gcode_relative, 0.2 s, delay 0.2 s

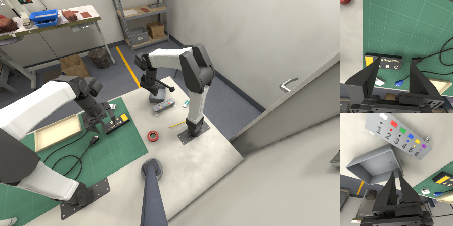R 364 -216 84, 17 14 -98, -67 74 -1, 12. L 268 102 111, -5 3 -100, -7 100 3, 75. Camera -100 -36 632, 46 -28 -84, -52 -86 0

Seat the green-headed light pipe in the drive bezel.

T1 G91 G1 X8.7 Y-1.8 Z-3.5 A0.9 B-0.6 C5.6 S12.4
